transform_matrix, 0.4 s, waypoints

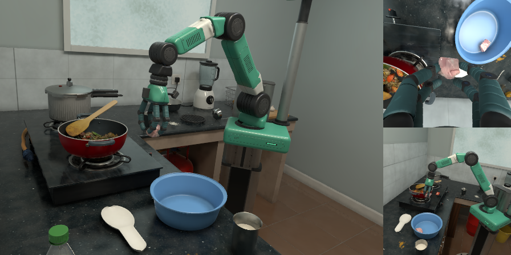R 496 -337 259, 12 -5 -99, 60 80 3, 32, tips 18 -17 148, 18 31 149, -18 20 146, -18 -20 146. Camera 1416 -43 590, -94 -16 -31, -20 97 11
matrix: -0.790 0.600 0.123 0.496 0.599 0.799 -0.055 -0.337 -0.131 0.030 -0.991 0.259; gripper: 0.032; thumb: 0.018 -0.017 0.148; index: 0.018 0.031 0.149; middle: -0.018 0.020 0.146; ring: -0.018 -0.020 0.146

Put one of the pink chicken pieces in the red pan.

matrix: -0.470 0.868 0.162 0.488 0.863 0.490 -0.125 -0.441 -0.188 0.081 -0.979 0.272; gripper: 0.017; thumb: 0.018 -0.013 0.146; index: 0.018 0.022 0.148; middle: -0.018 0.019 0.146; ring: -0.018 -0.019 0.146
